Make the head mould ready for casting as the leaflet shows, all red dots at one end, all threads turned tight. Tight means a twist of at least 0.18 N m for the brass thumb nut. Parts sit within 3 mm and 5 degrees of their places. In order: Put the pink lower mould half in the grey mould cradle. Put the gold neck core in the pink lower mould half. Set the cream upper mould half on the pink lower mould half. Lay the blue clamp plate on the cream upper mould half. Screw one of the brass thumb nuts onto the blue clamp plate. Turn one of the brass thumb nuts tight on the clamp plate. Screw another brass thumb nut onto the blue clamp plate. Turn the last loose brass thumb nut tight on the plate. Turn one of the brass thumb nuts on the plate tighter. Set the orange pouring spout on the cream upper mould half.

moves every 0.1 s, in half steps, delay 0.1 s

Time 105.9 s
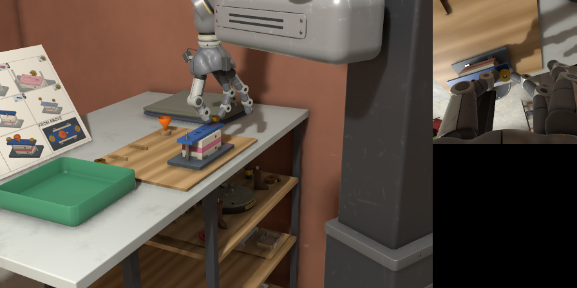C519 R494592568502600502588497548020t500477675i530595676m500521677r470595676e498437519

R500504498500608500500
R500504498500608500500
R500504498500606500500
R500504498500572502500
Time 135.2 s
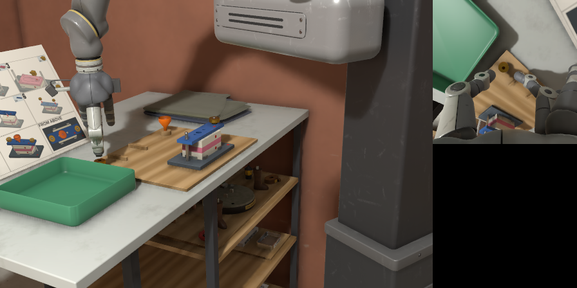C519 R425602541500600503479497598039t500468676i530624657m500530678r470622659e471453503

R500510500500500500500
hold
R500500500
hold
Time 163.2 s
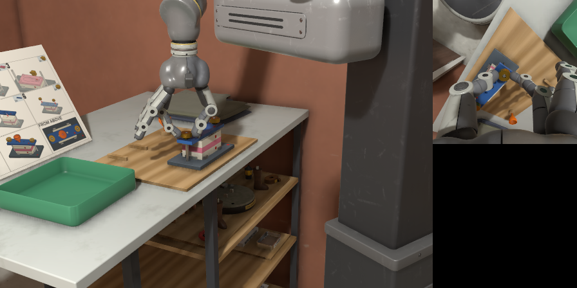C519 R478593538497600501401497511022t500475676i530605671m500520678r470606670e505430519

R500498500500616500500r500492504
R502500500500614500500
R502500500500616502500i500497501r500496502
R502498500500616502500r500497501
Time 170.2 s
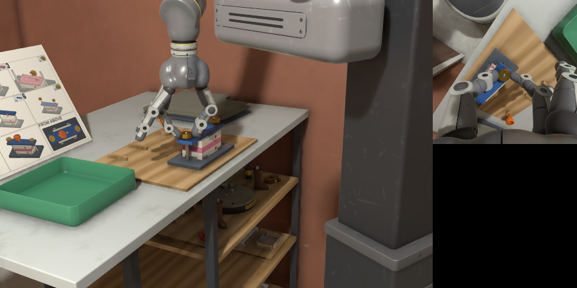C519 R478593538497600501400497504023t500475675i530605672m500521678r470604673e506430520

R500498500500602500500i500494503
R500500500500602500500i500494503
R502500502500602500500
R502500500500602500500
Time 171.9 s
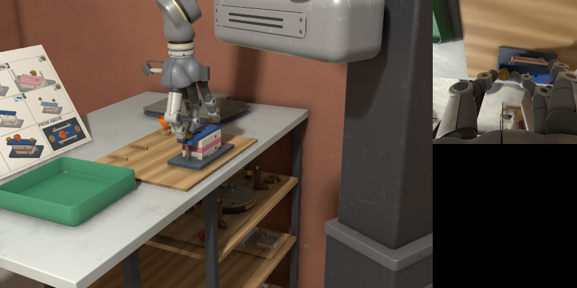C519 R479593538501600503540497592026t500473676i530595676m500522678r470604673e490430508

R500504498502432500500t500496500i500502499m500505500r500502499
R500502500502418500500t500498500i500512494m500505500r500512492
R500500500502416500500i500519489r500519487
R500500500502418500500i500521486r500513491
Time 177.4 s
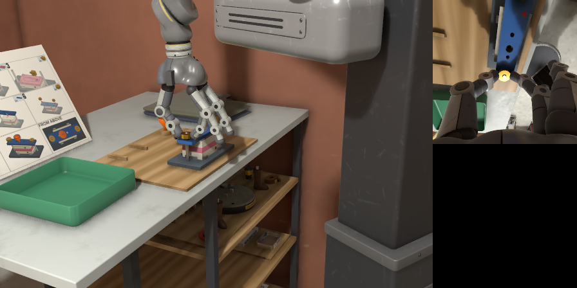C519 R478593538504600498589495454020t500476676i530596676m500520678r470595677e472437493

R502496500500536500500
hold
R502496498500504500500
hold
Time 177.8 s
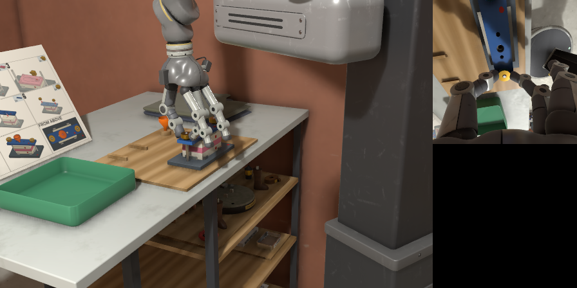C519 R479593538504600497577495436020t500476676i530596676m500520678r470595677e470438492

Rt500515495m500478491
R500496500500500500500t500505499m500492498
R500496500500498500500t500499500m500501500
R500496500500500500500t500498500m500502500
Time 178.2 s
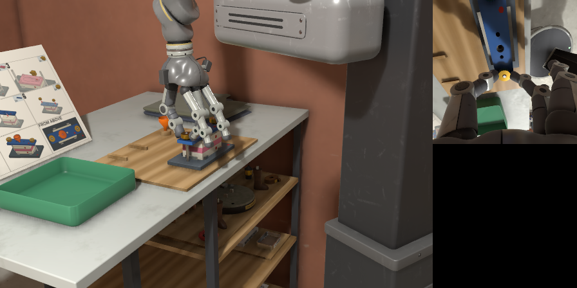C519 R479593538504600497577495436022t500475676i530596676m500521679r470595677e470438492

R502498500500494500500t500497499m500503499
R502498500500458500500t500496499m500503499
R500500500500420500500t500494500i500514492m500506500r500515492
R500500500500402500500t500496500i500517490r500522487
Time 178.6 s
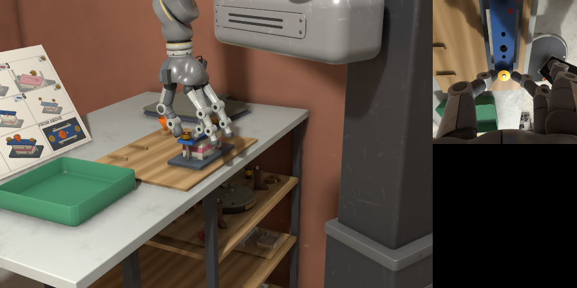C519 R479593538505600498593495463031t500471676i530598675m500525678r470598675e473436494

R500500500500398500500t500498500i500516490r500522486
R500498500500400500500i500516489r500514490
R500498500500400500500i500513490r500509492
R500500500500400500500r500506495
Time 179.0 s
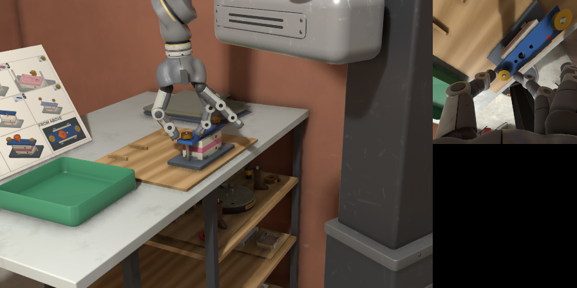C519 R479593538505600502592495539036t500469676i530621660m500528678r470620661e480432500

R500500500500400500500i500503497
R500500500500400500500i500505496r500502498
R500500500500408500500t500504500i500505496m500495500
R500498500500444500500
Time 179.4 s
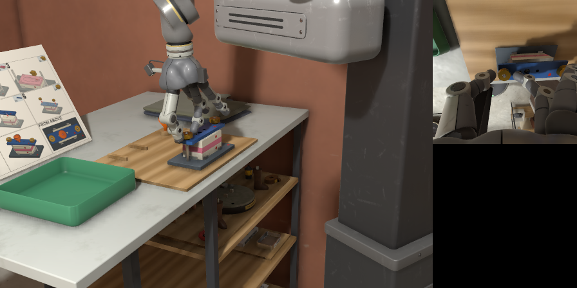C519 R479593538502600505540494591035t500469676i530624658m500527678r470622660e487430506

Rt500504500m500494500r500503497
R500500500t500504500m500494500
Rt500504500m500495500
Rt500504500m500499499
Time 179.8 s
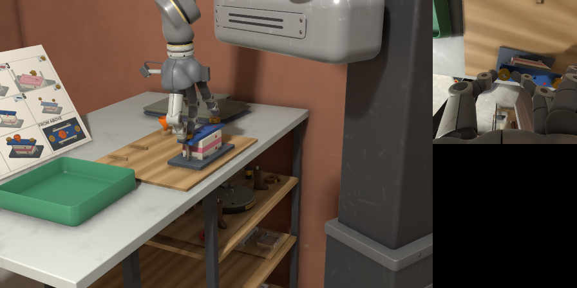C519 R478593538502600506533494594024t500474676i530623658m500521679r470621661e488430506

R500500500500500500500t500502499m500494498
Rt500509497i500498501m500483494r500501499
Rt500516494i500494505m500473489r500497502
Rt500518493i500492507m500471487r500494505
R500500500500506500500t500519493i500493505m500471487r500494505
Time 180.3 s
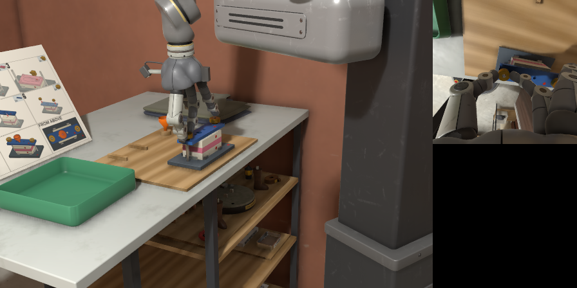C519 R478593538502600506533494594021t500475675i530615665m500519678r470615666e488430506

R500500500500536500500i500495504r500495503
R502500500500566500500i500495503r500496503
R500500498500580500500i500494504r500496503e479506483
R500500500500578500500r500495503
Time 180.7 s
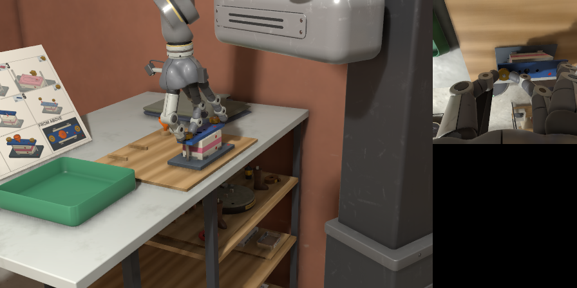C519 R479593538504600504568494573020t500476675i530608670m500519678r470610669e485431504

R500500500500550500500i500495503r500498501
hold
Rr500498501
Ri500497501r500496502
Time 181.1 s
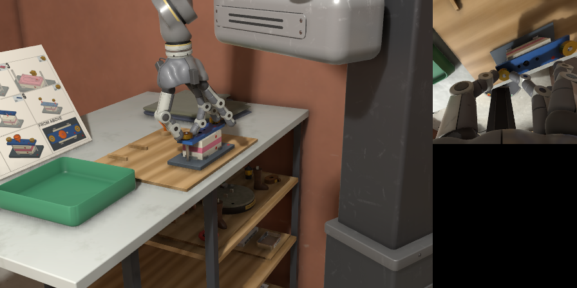C519 R479593538505600503582494557020t500476675i530604673m500519678r470607671e483431502

hold
Rt500518493i500497502m500472487r500496502
R500502500i500495502r500496502
R500504500
Ri500498501r500496502
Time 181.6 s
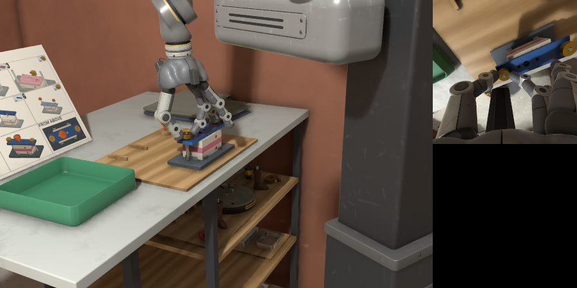C519 R479593538505600503582494557020t500476675i530597675m500519678r470599674e483431502

Ri500497501
hold
Rr500498501
R500502500500512500500
R500502500500532500500
R500502500500536500500
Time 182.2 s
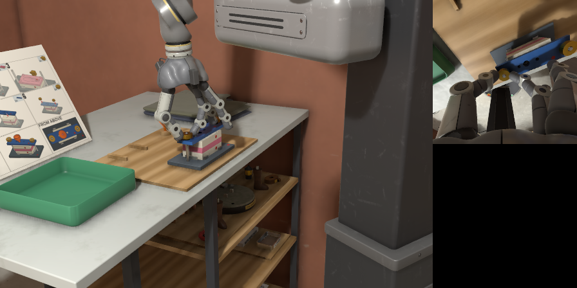C519 R479593538505600503585494552020t500476675i530594677m500519678r470597676e482432501

R500502500500522500500
hold
hold
Rt500510497m500484494
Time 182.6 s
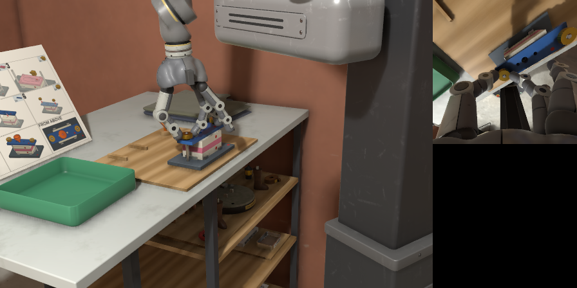C519 R479593538505600503591494541020t500476675i530594677m500519678r470597676e481432501

Rt500501500m500498500
Rt500499500m500501500
Rt500497500m500502500
hold
hold
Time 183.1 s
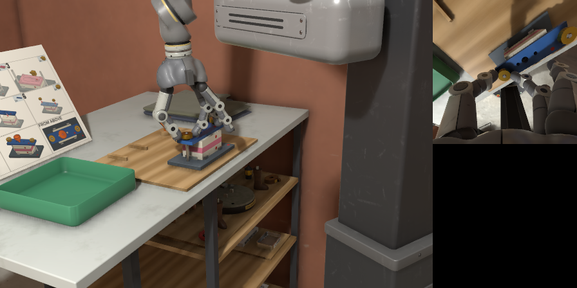C519 R479593538505600502591494540026t500473676i530594677m500522678r470597676e481432501

Rt500497500m500503500
hold
Rt500498500i500506497m500504500r500505497
Rt500501500i500516491m500503500r500516491
R500496500500498500500t500499500i500517491m500503500r500517490
R500488500500494500500i500516490r500516489
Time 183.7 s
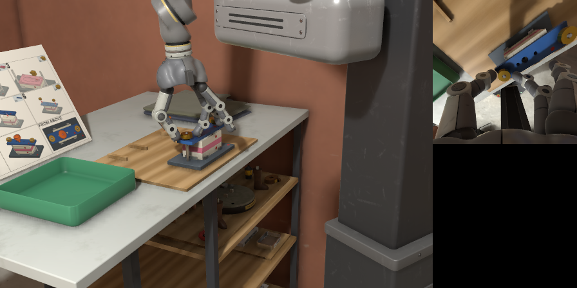C519 R479593538505600502591494540032t500471676i530604672m500526678r470607671e481432501

R504478508498488502500i500513491m500502500r500512491
R513468523496482506500i500512491r500510492
R520470535494468506500i500509493r500507494
R522484537496446504500i500506495
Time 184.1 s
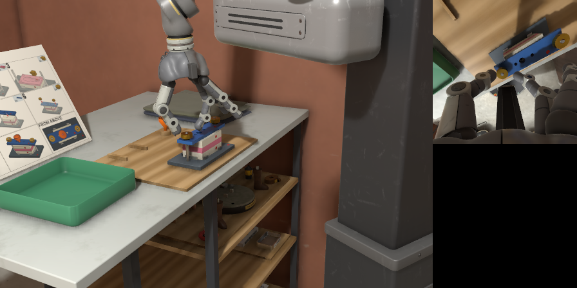C519 R480588541502600501586497550035t500470676i530621660m500528678r470622659e488427504

R516496531496430504500r500503497
R511500521498422502500
R509500519500420500500t500499500r500504496
R509500517500420500500
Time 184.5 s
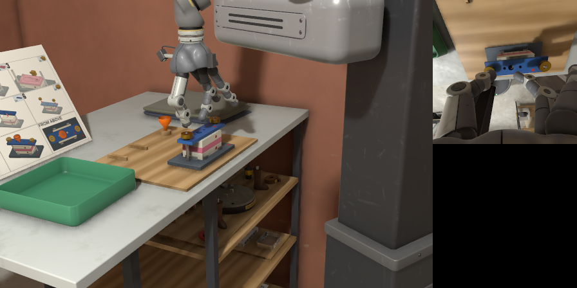C519 R484587547500600500547500588036t500470676i530624657m500529678r470622660e497427512

R509500515500420500500r500504496
R511500517500420500500r500503497
R511500517500420500500
R509500517500420500500
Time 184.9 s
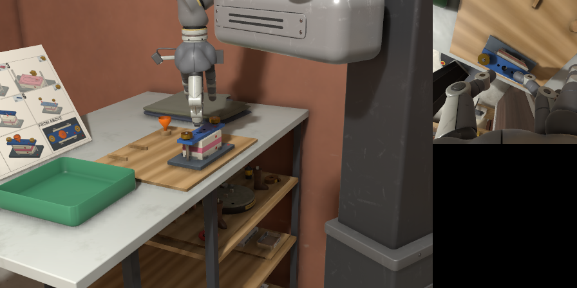C519 R486587551500600500487500599036t500469676i530625657m500529678r470621660e505427517

R509500517500420500500
R509500517500420502500r500503497
R511500517500420502500
R511500517502420502500
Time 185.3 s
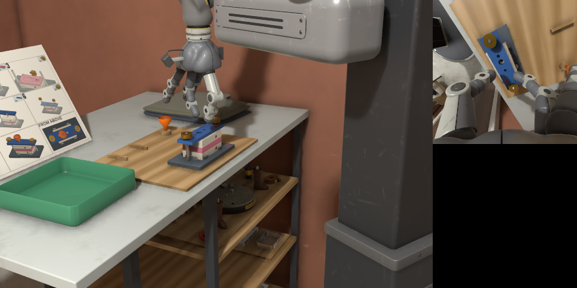C519 R488587555499600500432499573036t500469676i530625657m500529678r470620661e513428522

R509500517502420502500r500503497
R509500517500420504500
R511500517500422504500r500503497
R511500517500422504500r500503497
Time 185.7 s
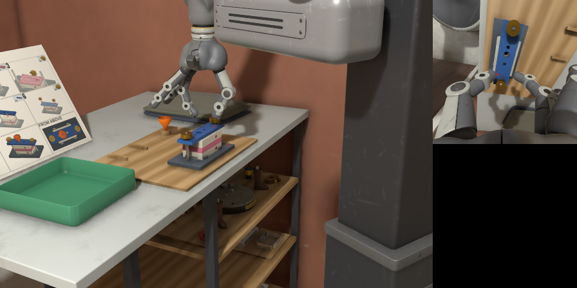C519 R490587559497600500402497519036t500469676i530625657m500529678r470619662e524430527

R509500519500420504500m500501500r500503497
R509500519500420502500r500503497
R511500517500420502500r500503497
R509498517500418502500
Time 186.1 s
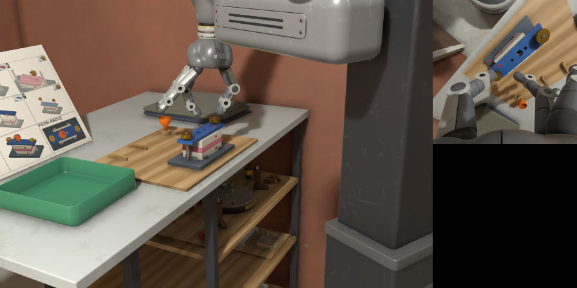C519 R492587563496600498409495459037t500469676i530625657m500529678r470616664e536434531

R509500515500422500500r500505496
R507500516502428500500r500506495
R505500514500440500500
R505500510500456500500r500505496
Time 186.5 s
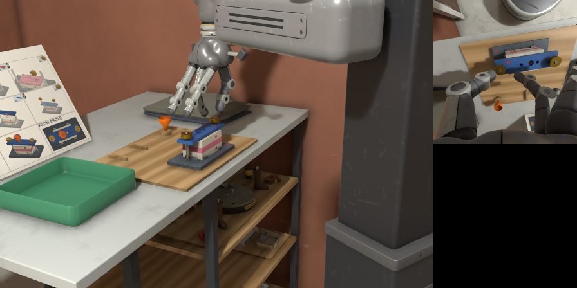C519 R494587566497600496446495416037t500469676i530625657m500530678r470618663e543438534

R504504506500472500500r500505496
R502512502500486500500r500505496
R500512500r500503497
R500506500
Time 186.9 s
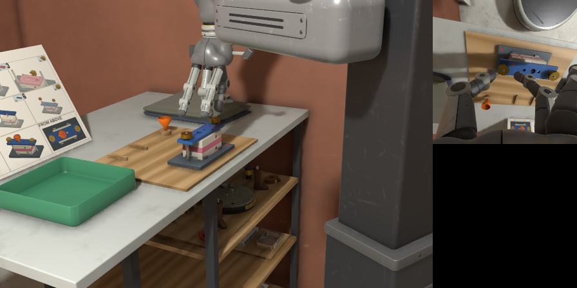C519 R494588567498600495463495407037t500469676i530625657m500530678r470623659e544440535

hold
R500500500
hold
hold
R500508500
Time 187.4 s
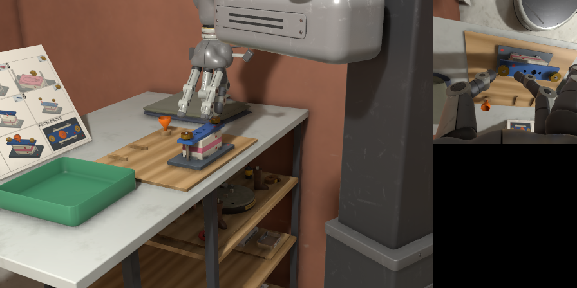C519 R494589568498600495462495408037t500469676i530625657m500530678r470624657e543440535

R500518500
R500522500
R500518500
R502510500
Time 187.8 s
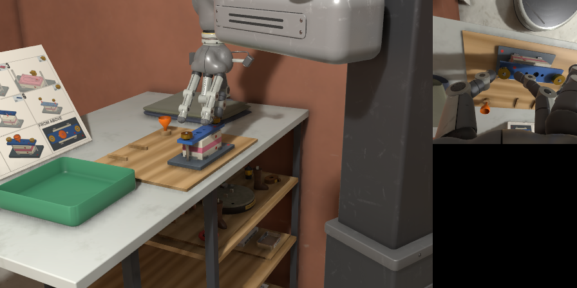C519 R494593568498600495462495408037t500469676i530625657m500530678r470624657e542443537

hold
hold
Rt500504500m500495500
Rt500505500m500494500
Rm500494500
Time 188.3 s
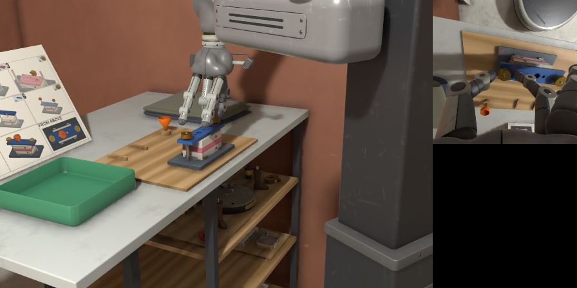C519 R495593568498600496462495408034t500470676i530625657m500527678r470624657e542444537

Rt500505500m500494499
Rt500505500m500494499
Rm500495500
Rm500496499
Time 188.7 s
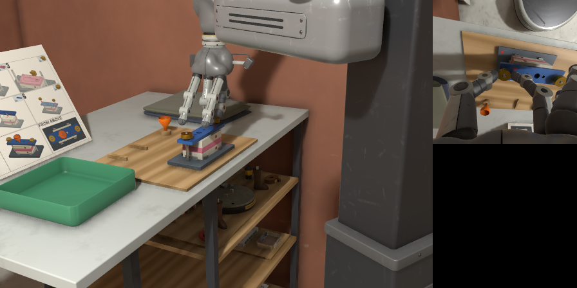C519 R495593568498600496462495408023t500475676i530625657m500521678r470624657e542444537

Rt500509496i500495504m500485494r500495504
Rt500516494i500493506m500475489r500493506
Rt500519492i500493506m500472487r500492506
Rt500519493i500492506r500492506
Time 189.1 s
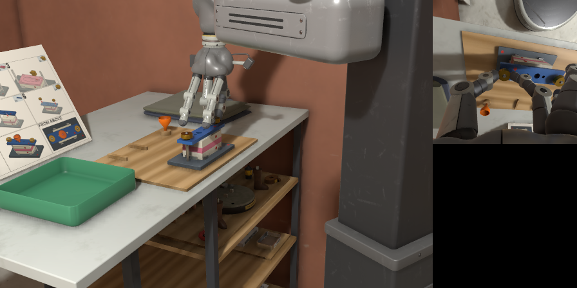C519 R495593568498600496462495408020t500476675i530619662m500520677r470618662e542444537

Ri500492506m500472488r500492506
Ri500492505r500492505
Ri500492505r500492505
Ri500492505r500492505
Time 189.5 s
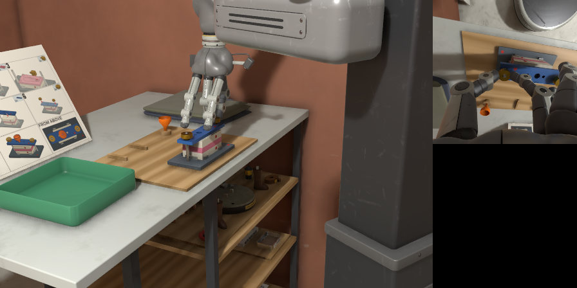C519 R495593568498600496462495408020t500477675i530609668m500520678r470608669e542444537

Ri500492505r500492505
Ri500492505r500492505
R500498498500522500500i500492504r500492504
R500500498500562500500
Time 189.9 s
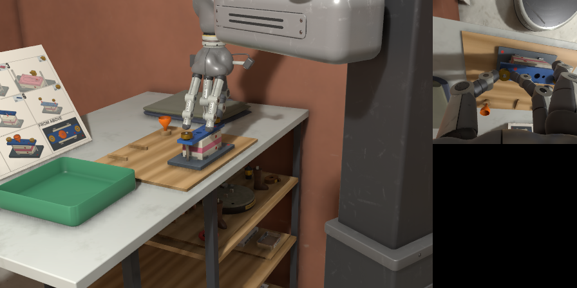C519 R495593568497600496456495410020t500477675i530600674m500519678r470599675e542443536

R498500500500590500500
R498498500500598500500i500497501r500498501
R498498500500598500500
R498500500500598500500
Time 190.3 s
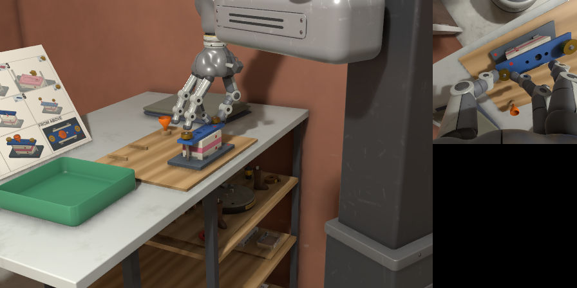C519 R495593568495600498408495461020t500476675i530595676m500519678r470595676e535439534

R500500500500598500500
R498498500500598502500
R498500500500598502500
R498500500500600500500
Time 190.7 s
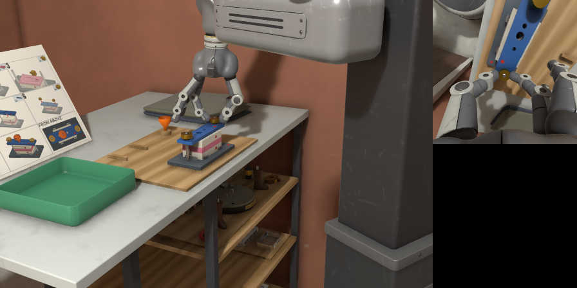C519 R495593568495600502406494534019t500476676i530595676m500519678r470595676e526436531

R498500500500576500500
R498500500500536500500
hold
hold
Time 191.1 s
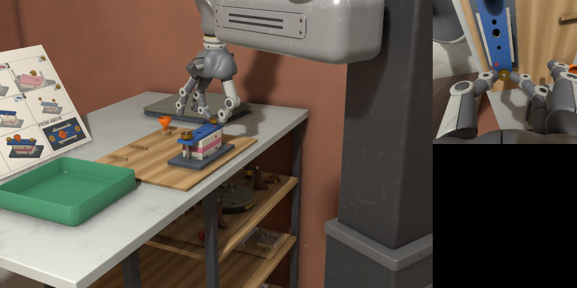C519 R495593568496600504424495565019t500476676i530595676m500519678r470595676e520435529

Rt500515495m500480492
Rt500505499m500493498
Rt500499500m500501500
R498500500500492500500t500498500m500502500
R498500500500458500500t500497500m500503500
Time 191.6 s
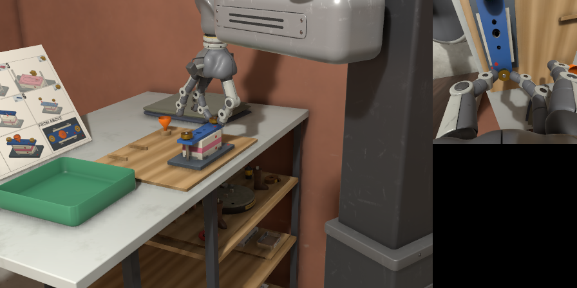C519 R494593568496600504422495563024t500474676i530595676m500521678r470595676e521435529

R500500500500420500500t500496500m500504500
R502500500500402500500t500495499i500514493m500507500r500514492
R502500500500398500500t500495499i500517491r500519489
R500500500500400500500t500498500i500517490r500520488
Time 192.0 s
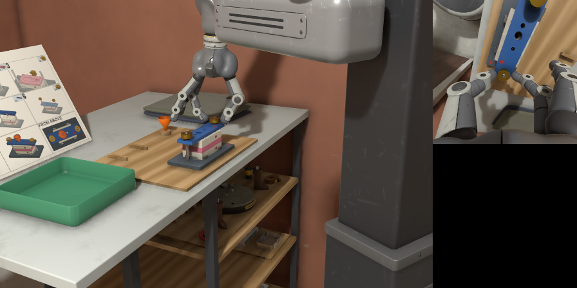C519 R494593568495600500400495499035t500469676i530605671m500527678r470606671e531437533

R500500500500400500500i500516489r500517488
R500500500500400500500t500501500i500513490r500511491
R500502498500400500500i500510492r500507494
R500500500500400500500r500504497
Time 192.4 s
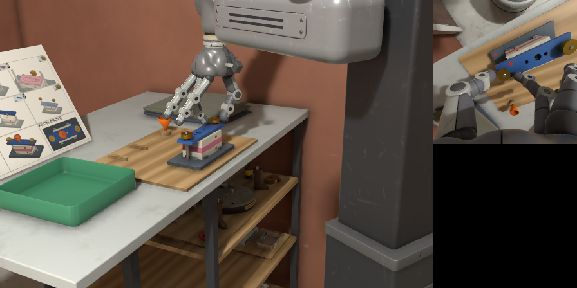C519 R494593567496600497429495430037t500468676i530622659m500528678r470622659e540442536

R500500500500406500500t500504500m500496500
R502500500500442500500t500505500m500495500r500501499
R500500500m500495500
Rt500505500m500495500
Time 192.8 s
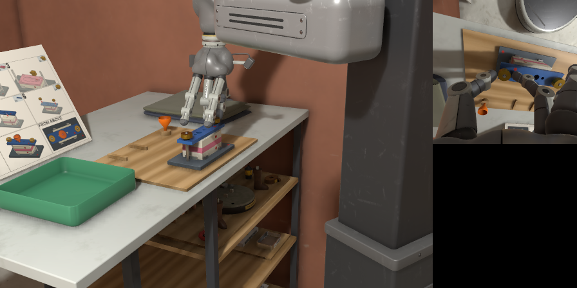C519 R495593568498600495467495406028t500472676i530624658m500524678r470624657e543444537

Rt500505500m500495500
Rt500499500m500495500
Rt500504499m500494498r500499501
Rt500511496i500494505m500483493r500494505
Rt500518493i500493506m500474488r500493506
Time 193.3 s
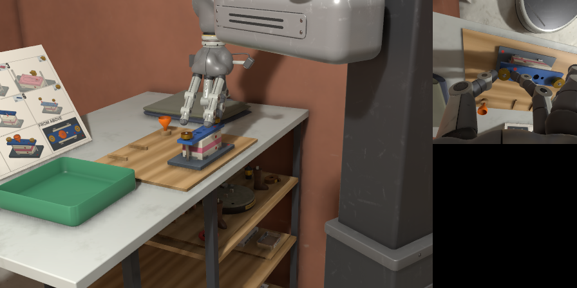C519 R494593568498600495467495406023t500474676i530623658m500521678r470623658e543444537

Rt500519493i500492506m500473488r500492506
R502500500500504500500t500519493i500492506m500473488r500492506
R502500500500526500500i500492506r500492506
R500500500500550500500i500492505r500492505
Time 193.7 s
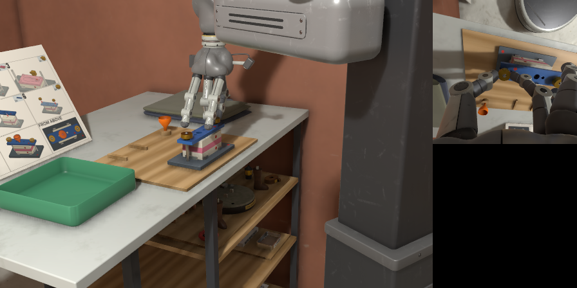C519 R494593568497600496459495409021t500476675i530613666m500520677r470613666e542444537

R500498498500562500500i500492505r500492505
R502498498500560500500i500492505m500473488r500492505
R500500498500538500500i500492505r500492505
Ri500492505r500492505
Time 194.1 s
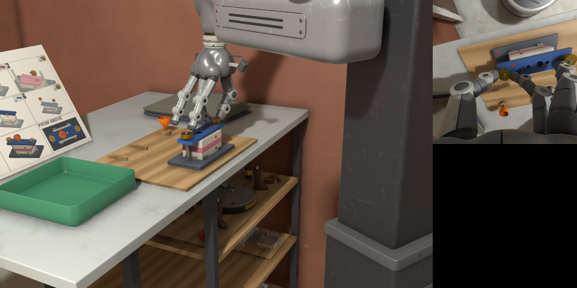C519 R494593568496600497427495432020t500476675i530603672m500519677r470604672e539442536

Ri500494503r500492504
hold
hold
Ri500498500r500498501
R500498500500516500500
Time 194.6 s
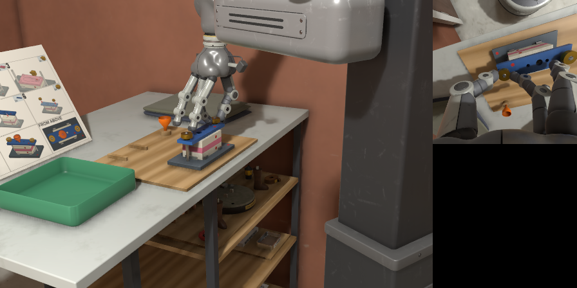C519 R494593568496600497427495432020t500476675i530597676m500519677r470596676e539442536

R500498500500542500500
R500500498500558500500
R500498498500564500500
R500498500500550500500
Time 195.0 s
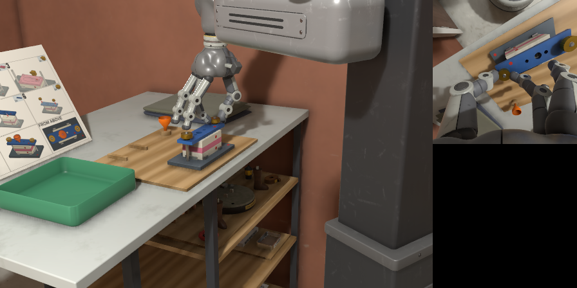C519 R494593568495600498409495459020t500476675i530595676m500519677r470595676e535439534

R500500500500524500500
hold
hold
R498498500500548500500
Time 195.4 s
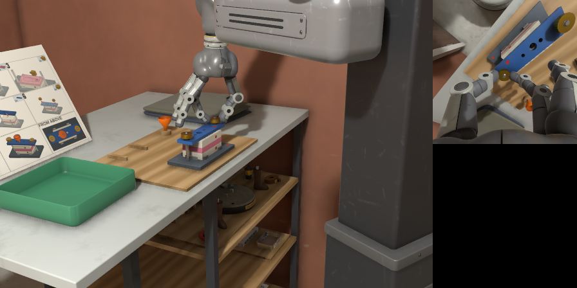C519 R494593568495600499403495475020t500476675i530595676m500519677r470595676e534439534

R498498500500588500500
R498498500500564500500
R500500500500524502500
R500500500
